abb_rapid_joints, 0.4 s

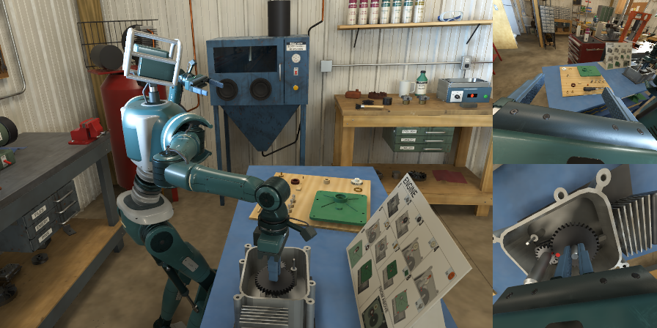R joints 83 131 -87 67 -85 89 -10, -20 -756 120, 0 -1 -100, -80 -59 0, 13. L joints 48 40 6 132 -81 82 -2, 366 146 391, 41 -88 -24, -91 -39 -12, 110. Torso joints 389. Base. Camera -467 -1309 682, 53 77 -37, 82 -58 -4
T_ROB_R: MoveAbsJ [82.8,130.8,-86.9,67.1,-84.9,89.2,-10.0], vmax, fine, tool0;
T_ROB_R: g_MoveTo 13.2;
T_ROB_L: MoveAbsJ [47.9,39.6,5.9,131.5,-80.7,82.5,-2.4], vmax, fine, tool0;
T_ROB_L: g_MoveTo 110.0;
Set_torso [388.9];
Set_base [0.0,0.0,0.0];

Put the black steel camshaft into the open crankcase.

T_ROB_R: MoveAbsJ [83.6,130.6,-88.5,67.2,-84.9,88.0,-9.9], vmax, fine, tool0;
T_ROB_R: g_MoveTo 0.4;
Set_base [-0.2,0.0,0.0];
